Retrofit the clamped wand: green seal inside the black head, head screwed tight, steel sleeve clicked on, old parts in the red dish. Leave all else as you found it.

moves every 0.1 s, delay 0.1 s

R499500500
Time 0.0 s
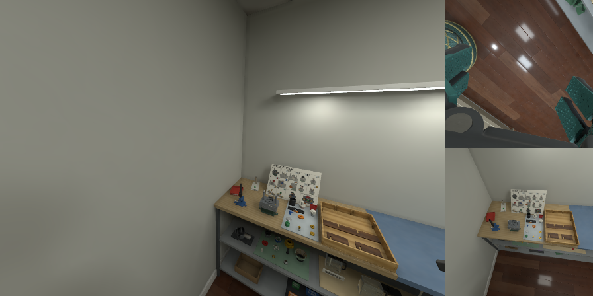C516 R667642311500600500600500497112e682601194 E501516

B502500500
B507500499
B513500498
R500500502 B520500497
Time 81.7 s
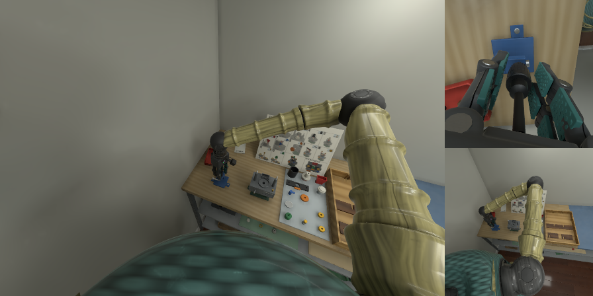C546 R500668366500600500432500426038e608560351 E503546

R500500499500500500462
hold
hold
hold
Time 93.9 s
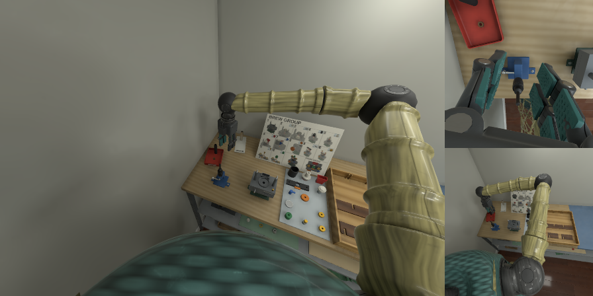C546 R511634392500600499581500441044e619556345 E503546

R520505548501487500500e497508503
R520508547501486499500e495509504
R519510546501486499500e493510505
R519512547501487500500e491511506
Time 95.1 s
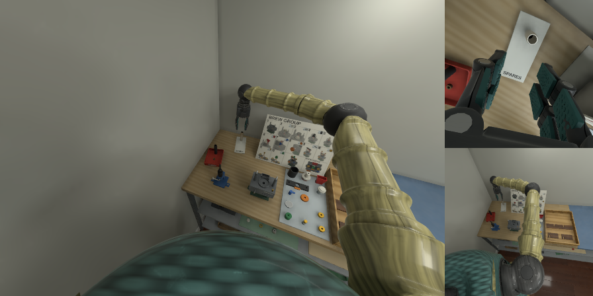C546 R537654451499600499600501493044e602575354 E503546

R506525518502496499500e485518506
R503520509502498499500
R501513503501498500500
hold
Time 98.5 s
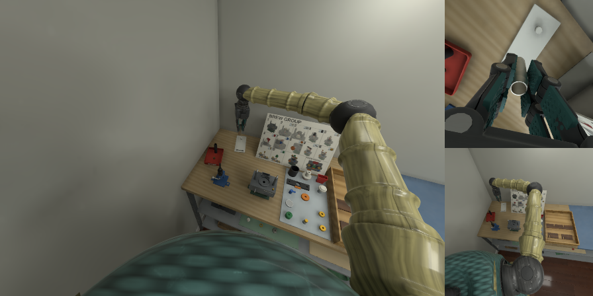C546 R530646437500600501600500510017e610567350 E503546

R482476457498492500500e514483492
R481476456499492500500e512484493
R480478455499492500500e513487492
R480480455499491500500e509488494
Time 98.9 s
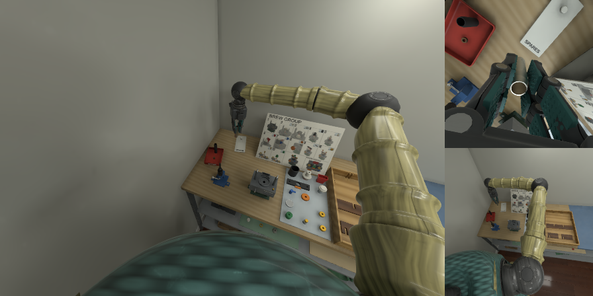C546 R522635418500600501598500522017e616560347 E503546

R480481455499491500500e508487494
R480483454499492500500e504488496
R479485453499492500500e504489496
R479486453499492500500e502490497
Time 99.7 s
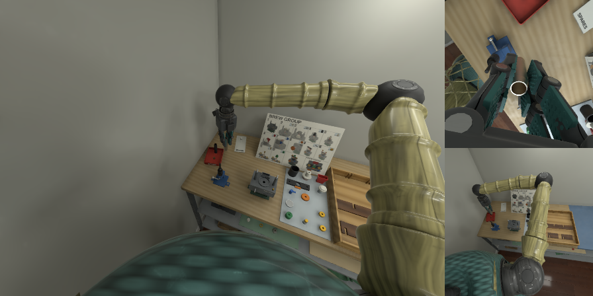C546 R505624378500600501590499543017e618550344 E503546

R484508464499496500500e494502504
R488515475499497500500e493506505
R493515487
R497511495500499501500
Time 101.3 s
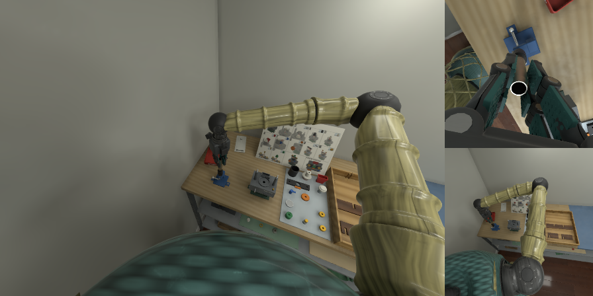C546 R500645366500600500588500548017e615561348 E503546

R499512500
R499512500
R500512499
R500514499e499510501
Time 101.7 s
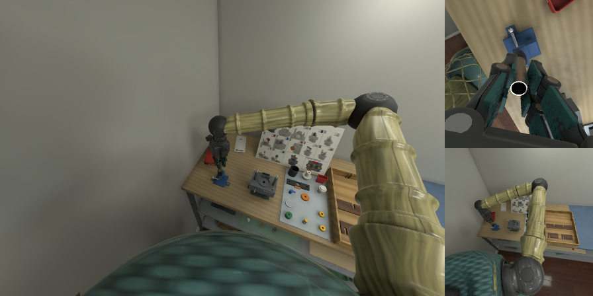C546 R500647367500600500588500548017e614561349 E503546

R500515500e500511501
Re499508501
hold
hold
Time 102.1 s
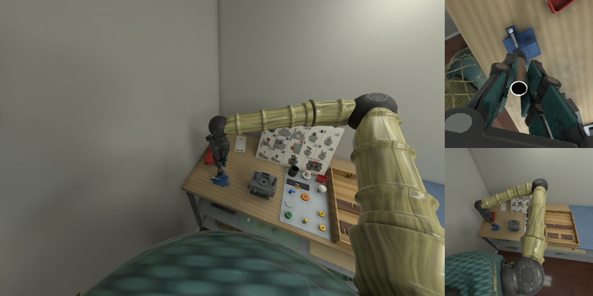C546 R500647367500600501588500548017e614561349 E503546

R500510499
R500505499
R500501499e500501500
R499498499e498503501
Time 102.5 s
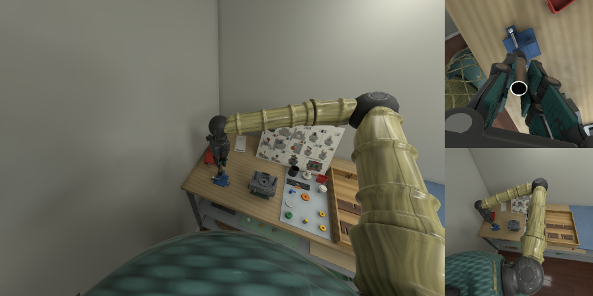C546 R500647366500600501588500548017e615561348 E503546

hold
hold
hold
R500498499499500500531
R500499499
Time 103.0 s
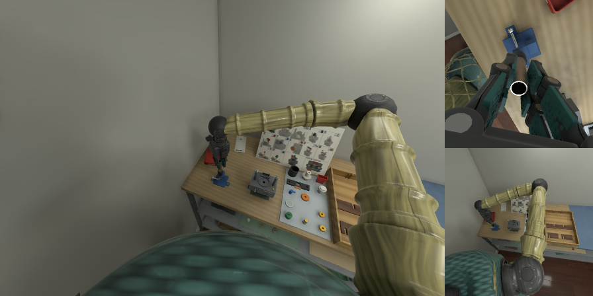C546 R500647366500600500588500548017e615562348 E503546

hold
hold
hold
hold
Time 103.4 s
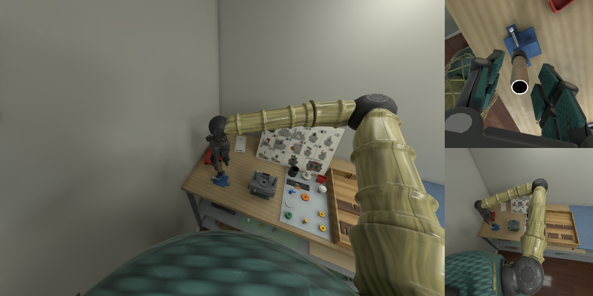C546 R500647366500600500588500548048e615562348 E503546

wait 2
R499491500
R499481500500500500540
R500471499500500500540e501485497
R500464496500500500540e504482495
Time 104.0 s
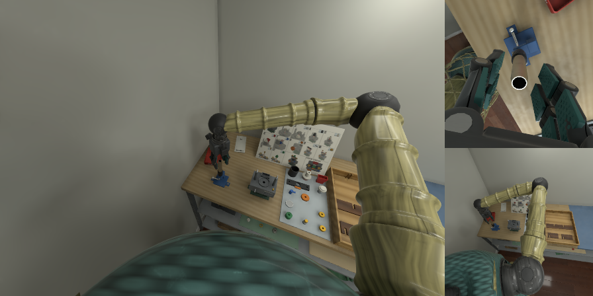C546 R500642366500600500588500548053e615558347 E503546

R500462486500500500540e504479494
R500466475500500499526e505480494
R499473467e504484495
R500480464e504486495
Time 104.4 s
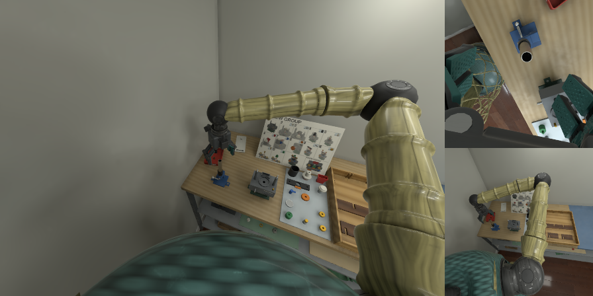C546 R500626359500600500588500548112e617549345 E503546

R500487467e503489496
R500491474e502494498
R500495482e501497499
R499498489
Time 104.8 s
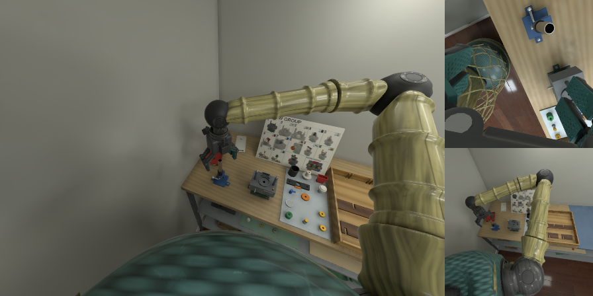C546 R500620346500600501588499548112e618546343 E503546

R499500495
hold
hold
hold
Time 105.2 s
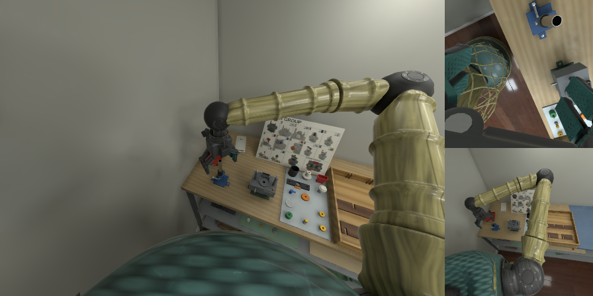C546 R500620344500600500588500548112e618545343 E503546

hold
hold
hold
hold
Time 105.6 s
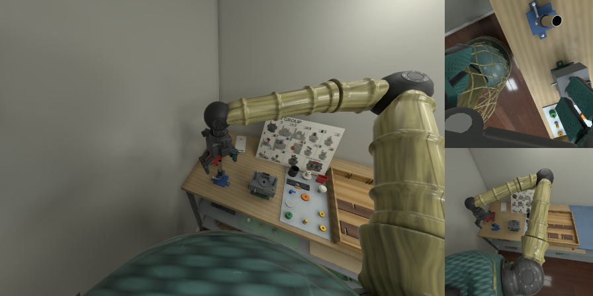C546 R500620344500600500588500548112e618545343 E503546

hold
hold
hold
hold
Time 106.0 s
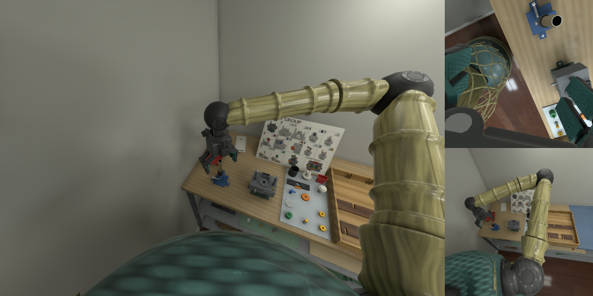C546 R500620344500600500588500548112e618545343 E503546

done
